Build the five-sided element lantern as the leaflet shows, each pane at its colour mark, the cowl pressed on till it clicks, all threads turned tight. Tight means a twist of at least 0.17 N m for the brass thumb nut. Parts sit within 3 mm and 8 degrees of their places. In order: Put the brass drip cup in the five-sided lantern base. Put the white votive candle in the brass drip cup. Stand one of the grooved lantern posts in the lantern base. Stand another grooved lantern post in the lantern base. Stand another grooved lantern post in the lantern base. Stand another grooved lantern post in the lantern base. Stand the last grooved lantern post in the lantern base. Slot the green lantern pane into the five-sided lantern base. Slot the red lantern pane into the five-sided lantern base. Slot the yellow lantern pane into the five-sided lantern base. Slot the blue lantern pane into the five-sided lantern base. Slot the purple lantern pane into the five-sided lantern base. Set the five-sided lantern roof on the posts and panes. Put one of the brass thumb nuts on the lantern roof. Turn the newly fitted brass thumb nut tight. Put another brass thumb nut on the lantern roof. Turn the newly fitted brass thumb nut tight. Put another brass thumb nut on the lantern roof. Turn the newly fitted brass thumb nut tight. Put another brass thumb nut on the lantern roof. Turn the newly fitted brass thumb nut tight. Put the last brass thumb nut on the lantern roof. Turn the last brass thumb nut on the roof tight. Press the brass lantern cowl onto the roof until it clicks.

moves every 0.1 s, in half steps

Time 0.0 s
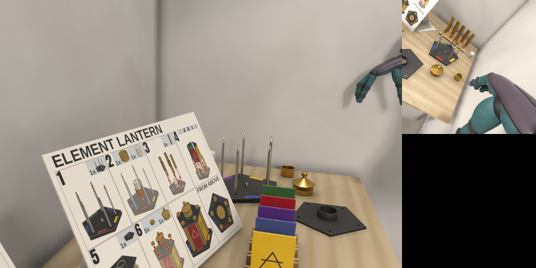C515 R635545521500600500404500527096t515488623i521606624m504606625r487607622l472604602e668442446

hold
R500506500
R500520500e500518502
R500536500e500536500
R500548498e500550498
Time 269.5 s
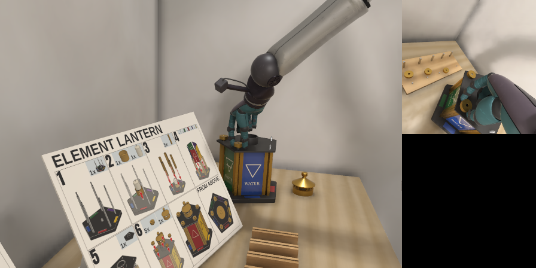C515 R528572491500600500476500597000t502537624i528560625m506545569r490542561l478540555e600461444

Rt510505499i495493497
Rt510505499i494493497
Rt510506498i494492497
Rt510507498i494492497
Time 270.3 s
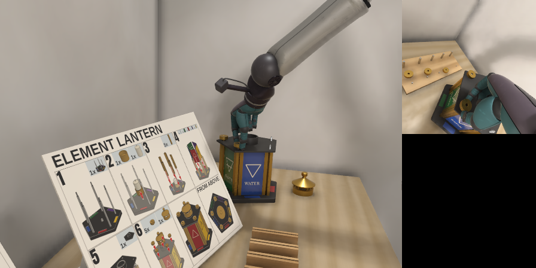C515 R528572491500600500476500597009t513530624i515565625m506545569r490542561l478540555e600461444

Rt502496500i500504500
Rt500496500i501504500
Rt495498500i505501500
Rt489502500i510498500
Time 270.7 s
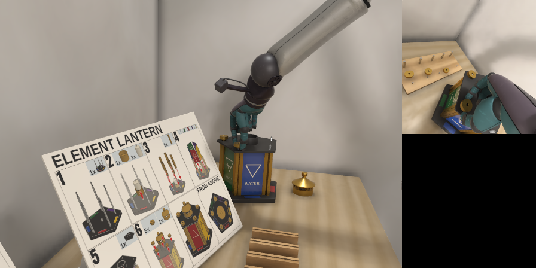C515 R528572491500600500476500597014t510527624i519568625m506545569r490542561l478540555e600461444

Rt487506500i513494500
Rt491508500i510493500
Rt497508500i503492499
Rt504509499i497491498
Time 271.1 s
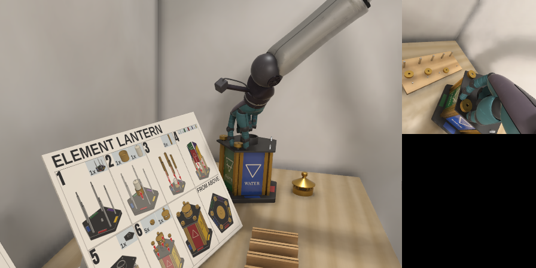C515 R528572491500600500476500597002t500535624i530560625m506545569r490542561l478540555e600461444

Rt508510499i494490498
Rt509506500i495492498
hold
Rt508505499i495493497
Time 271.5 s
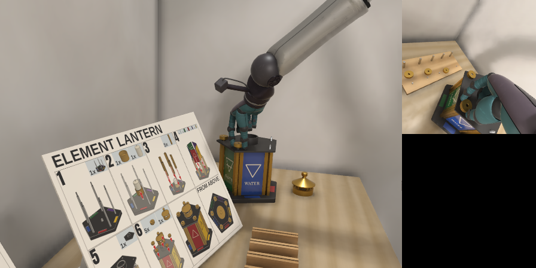C515 R528572491500600500476500597001t503536625i527560626m506545569r490542561l478540555e600461444

Rt509506498i494493497
Rt510506498i494493497
Rt510507498i494492497
Rt511508497i495491496
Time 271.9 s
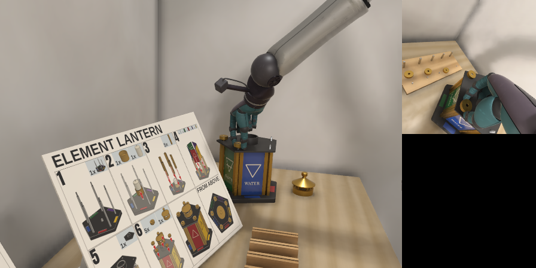C515 R528572491500600500476500597007t507532625i521563626m506545569r490542561l478540555e600461444

Rt510509497i495491497
Rt508510497
Rt503500500i498500500
Rt502497500i500503500
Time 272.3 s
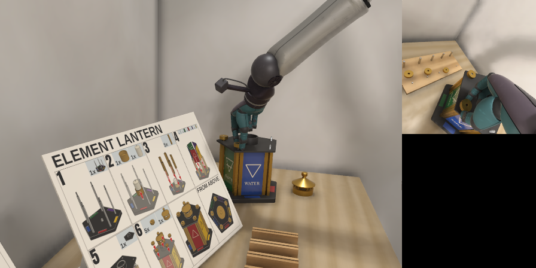C515 R528572491500600500476500597010t513530625i515566626m506545569r490542561l478540555e600461444

Rt501496499i500504499
Rt498498499i503502499
Rt491500500i508499500
Rt487504500i512495500
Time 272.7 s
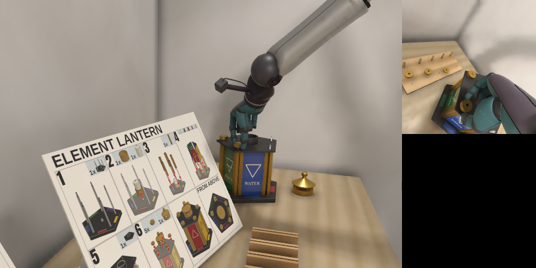C515 R528572491500600500476500597014t508527624i522567625m506545569r490542561l478540555e600461444

Rt487507500i511493500
Rt494508500i506493500
Rt502509500i499492499
Rt508510499i495490498
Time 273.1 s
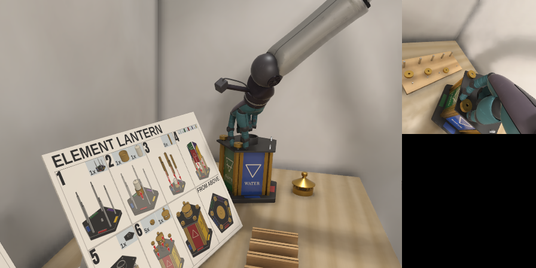C515 R528572491500600500476500597000t501536624i529559625m506545569r490542561l478540555e600461444

Rt508509499i494490497
Rt508505500i495493498
Rt509505499
Rt509505499i495493497
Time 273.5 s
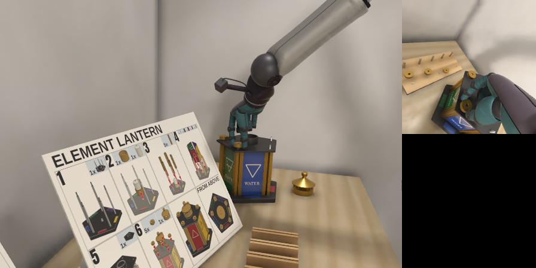C515 R528572491500600500476500597002t503535624i526561626m506545569r490542561l478540555e600461444

Rt510506498i495493497
Rt510506498i494493497
Rt510507498i494492497
Rt510509497i495491496
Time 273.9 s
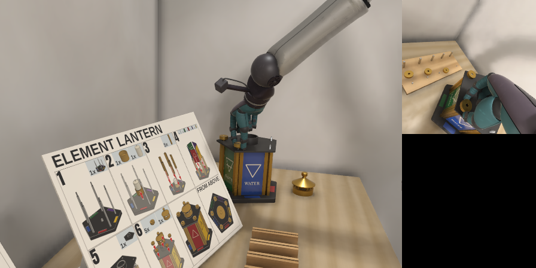C515 R528572491500600500476500597008t509531625i519564626m506545569r490542561l478540555e600461444

Rt509510497i496490497
hold
Rt502498500i498502500
Rt501496500i500504500m500500501
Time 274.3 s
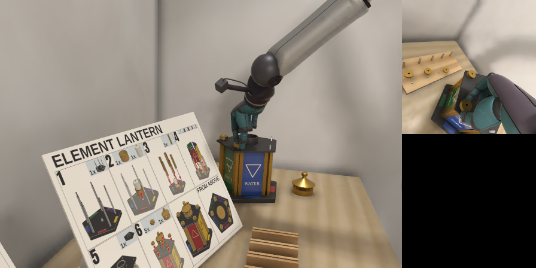C515 R528572491500600500476500597011t514529625i515566626m506545569r490542561l478540555e600461444

Rt499496499i502504499
Rt494499500i507501500
Rt488503500i511497500
Rt487507500i513493500
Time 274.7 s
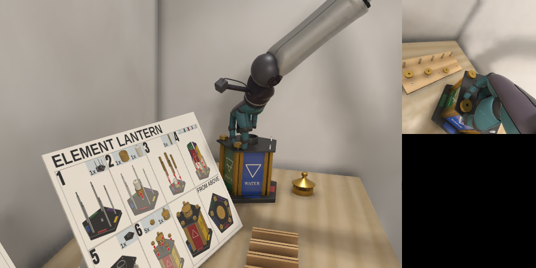C515 R528572491500600500476500597013t507527625i522567625m506545570r490542561l478540555e600461444

Rt491508500i508493500
Rt499508499i501493499
Rt506510499i496491498
Rt509510498i494490497
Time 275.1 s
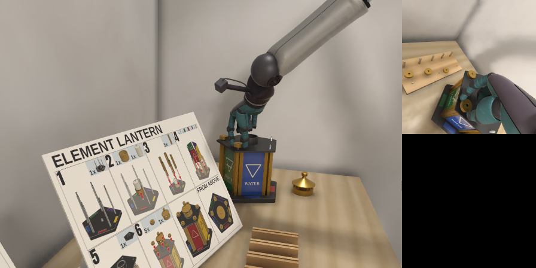C515 R528572491500600500476500597000t501537624i529559625m506545570r490542561l478540555e600461444

Rt508505500i495492498
Rt508505500i495493498
Rt509505499
Rt510505499i495493497
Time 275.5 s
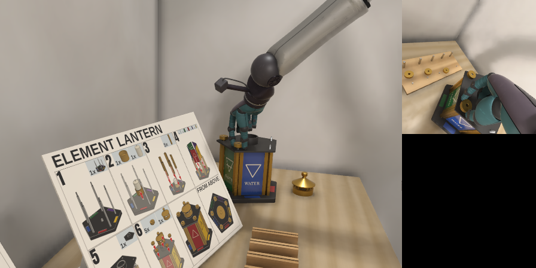C515 R528572491500600500476500597002t503535624i526561626m506545570r490542561l478540555e600461444

Rt510506498i494493497
Rt511507498i494492497
Rt510508497i494491497
Rt510509497
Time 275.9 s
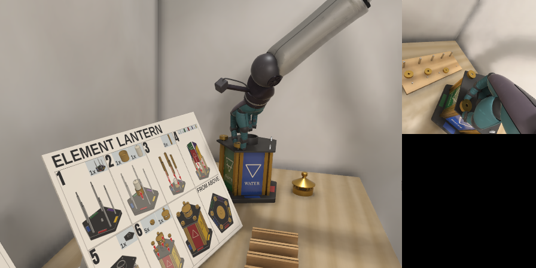C515 R528572491500600500476500597008t510531625i518564626m506545570r490542561l478540555e600461444

R502500498
Rt503500499i498501499
Rt501497499i499504499
Rt501496500
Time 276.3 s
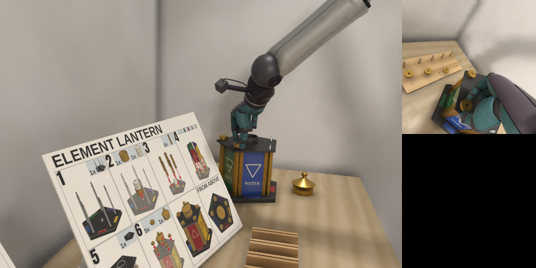C515 R528572491500600500476500597012t514528624i515567625m506545570r490542561l478540555e600461444

Rt496498500i504502500
Rt490501500i509499500
Rt487505500i513495500
Rt488507500i511493500
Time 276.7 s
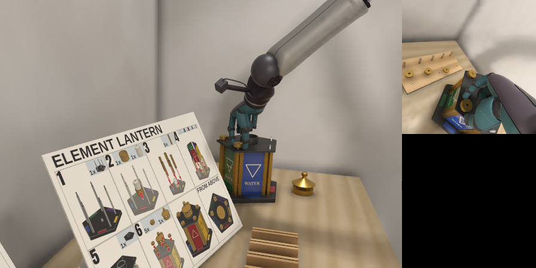C515 R528572491500600500476500597010t502530624i527565625m506545570r490542561l478540555e599461444

Rt496508500i505493500
Rt503509500i498491499
Rt508511499i494490498
Rt509506500
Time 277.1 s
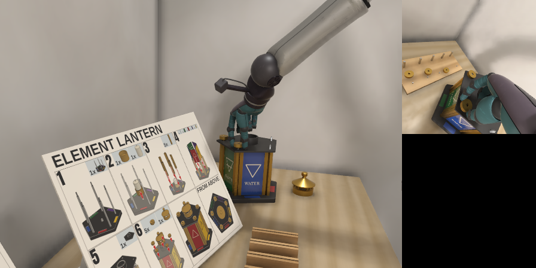C515 R528572491500600500476500597000t502537624i528560626m506545570r490542561l478540555e600461444

hold
Rt508505499i495493497
Rt509505499i494493497
Rt510505498i494493497
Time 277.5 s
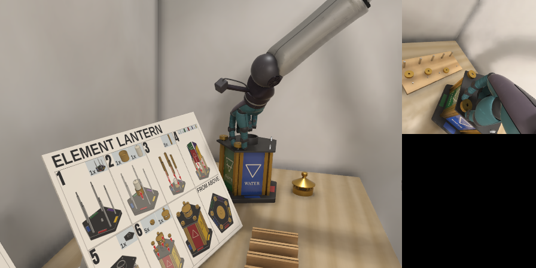C515 R528572491500600500476500597004t505534625i524562626m506545570r490542561l478540555e600461444

Rt510506498i494492497
Rt510508497i495491496
Rt509509497i495490497
Rt508510497
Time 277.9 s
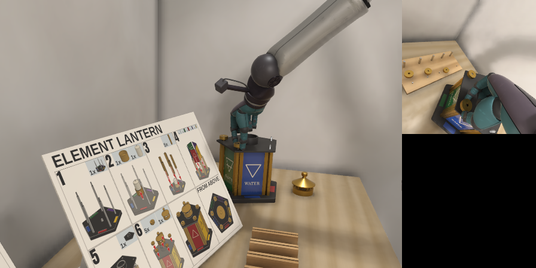C515 R528572491500600500476500597009t512531625i517565626m506545570r490542561l478540555e600461444

Rt503500500i497499500
Rt501498499i499502499
Rt501496499i500503499
Rt498497499i502502499
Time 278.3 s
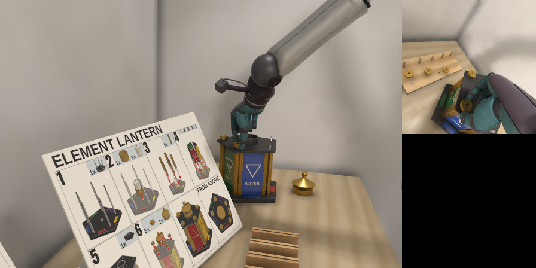C515 R528572491500600500476500597013t514528624i515568625m506545570r490542561l478540555e600461444

Rt493499500i508500500
Rt488504500i512496500
Rt487507500i512493500
Rt492508500i506493500
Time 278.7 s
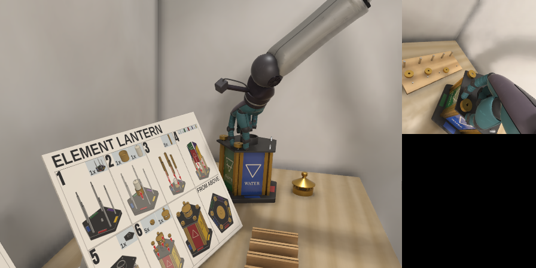C515 R528572491500600500476500597007t500531624i529563625m506545570r490542561l478540555e600461444

Rt500509500i500492499
Rt507510500i496491498
Rt508510499i494490497
Rt508505500i495492498
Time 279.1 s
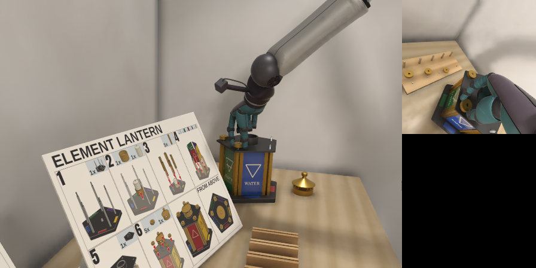C515 R528572491500600500476500597000t502538624i528560625m506545570r490542561l478540555e600461444

Rt508504500i495493498
Rt509504499i495492497
Rt510505498i495492497
Rt510506498i494492497
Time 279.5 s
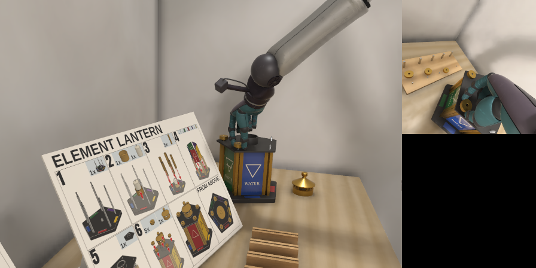C515 R528572491500600500476500597004t505534624i524562626m506545570r490542561l478540555e600461444

Rt511507498i494492497
Rt510508497i494491496
Rt509509497i496490497
Rt507510497
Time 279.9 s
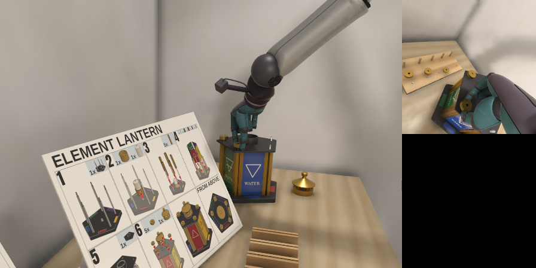C515 R528572491500600500476500597009t513531625i516565626m506545570r490542561l478540555e600461444

Rt502499500i498500500
Rt501496499i499503499
Rt500496499i501503499
Rt495498500i505502500
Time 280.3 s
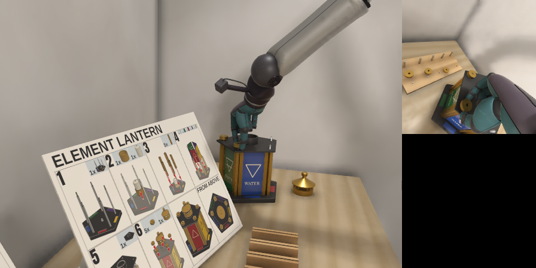C515 R528572491500600500476500597014t514527624i516568625m506545570r490542561l478540555e600461444

Rt489502500i510498500
Rt486506500i512494500
Rt490508500i509492500
Rt497508500i503493499
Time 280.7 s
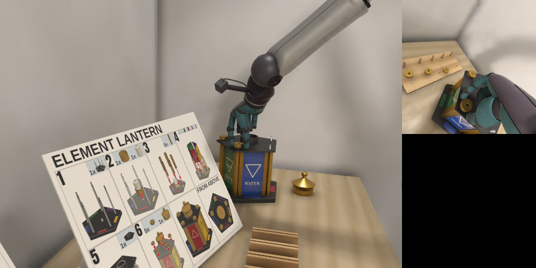C515 R528572491500600500476500597005t499533624i530562625m506545570r490542561l478540555e600461444

Rt505510499i498491498
Rt508510499i494490497
Rt509506500i495492498
Rt508504500i495492498
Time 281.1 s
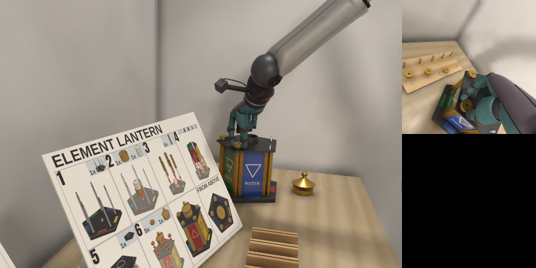C515 R528572491500600500476500597001t502537624i527560625m506545570r490542561l478540555e600461444

Rt509505499i496492497
Rt509505499i495492497
Rt510506498i494492497
Rt510506498i493492497
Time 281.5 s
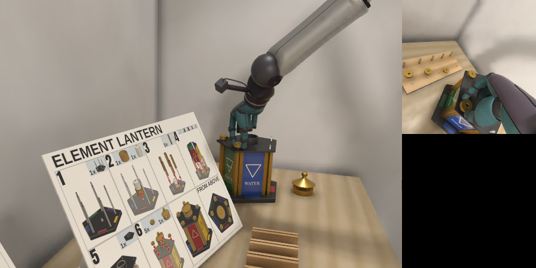C515 R528572491500600500476500597005t507533625i523563626m506545570r490542561l478540555e600461444

Rt510507497i494491496
Rt509509497i495490497
Rt508510497i497490497
Rt503500500i498500500
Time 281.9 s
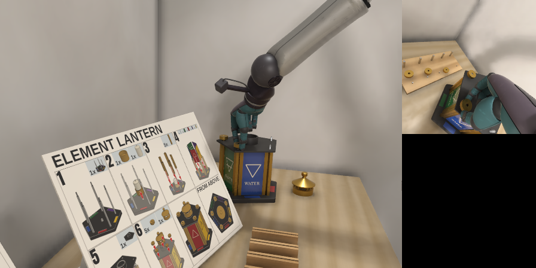C515 R528572491500600500476500597009t514531625i515565626m506545570r490542561l478540555e600461444

Rt501497500i499502500
Rt500496499i500503499
Rt497497499i503502499
R502500500t491500500i508500500
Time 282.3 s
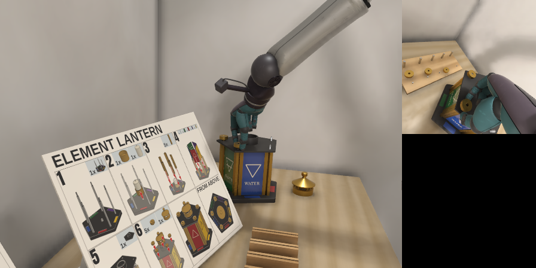C515 R528572491500600500476500597014t513527624i516568625m506545570r490542561l478540555e600461444

Rt487505500i512496500
Rt488507500i512493500
Rt494508500i506493500
Rt502509500i499492499
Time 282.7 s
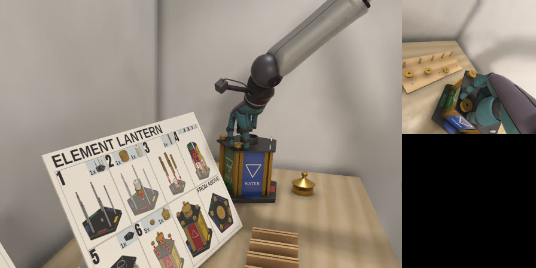C515 R528572491500600500476500597005t499533624i530562625m506545570r490542561l478540555e599461444

Rt508510499i495490498
Rt508509499i494489497
Rt508505500i495492498
Rt509505499
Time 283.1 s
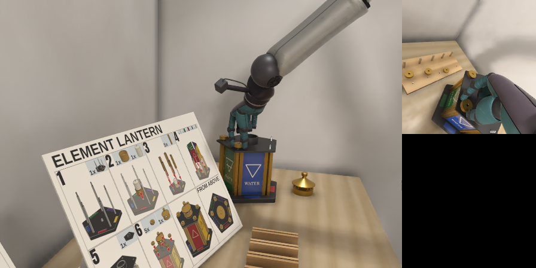C515 R528572491500600500476500597001t502537624i527560626m506545570r490542561l478540555e599461444

Rt509505499i495493497
Rt509505498i494492496
Rt510506498i494492496
Rt510507498i494491497
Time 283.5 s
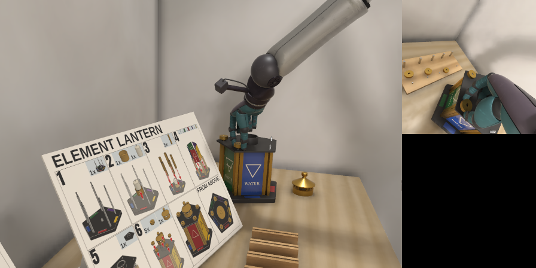C515 R528572491500600500476500597007t508532624i522564626m506545570r490542561l478540555e599461444

Rt510508497i495491497
Ri496490497
hold
Rt502498500i499501500
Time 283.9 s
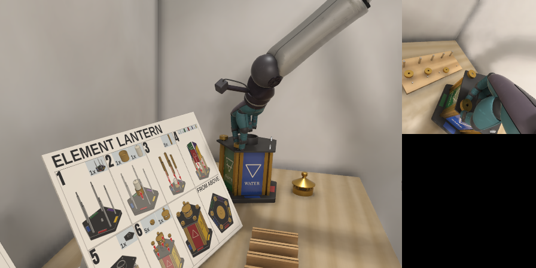C515 R528573491500600500476500597009t514530624i515565625m506545570r490542561l478540555e599461444

Rt501496500i500504500
Rt499496500i502503500
Rt493499500i506501500
Rt488503500i511497500
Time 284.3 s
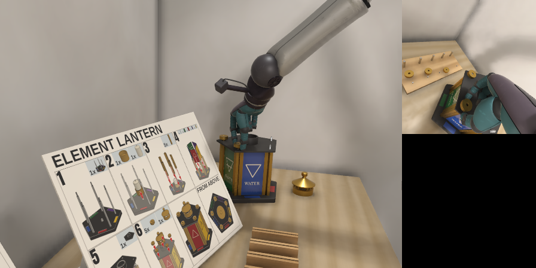C515 R528572491500600500476500597014t510527624i520568626m506545570r490542561l478540555e599461444

Rt486507500i512494500
Rt491508499i508493499
Rt499508500i501492499
Rt506509499i496491498
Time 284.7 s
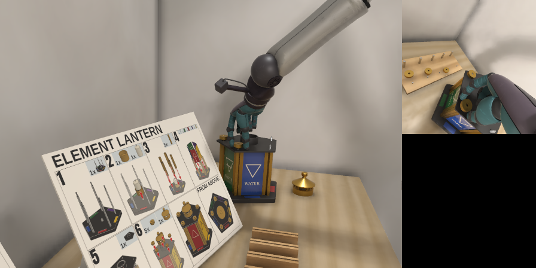C515 R528572491500600500476500597003t499535624i530561625m506545570r490542561l478540555e599461444

Rt509510499i494489497
Rt509506500i495492498
hold
Rt509505499i495492497
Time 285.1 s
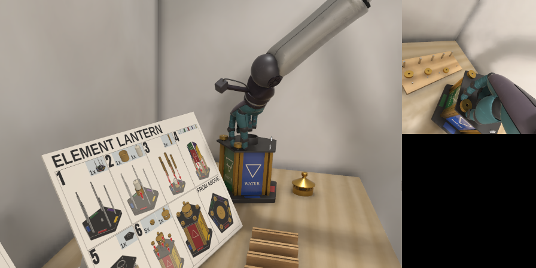C515 R528572491500600500476500597001t503536625i527561626m506545570r490542561l478540555e599461444

Rt509505498i494492496
Rt510505498i494492497
Rt510506498i494491497
Rt510508498i494491497
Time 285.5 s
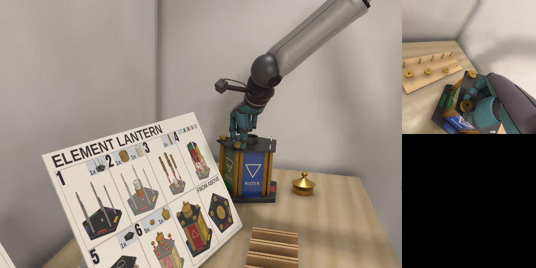C515 R528572491500600500476500597007t509532625i520564626m506545570r490542561l478540555e599461444

Rt509509497
Ri498490497
Rt502499499i498500499
Rt501496499i499503499
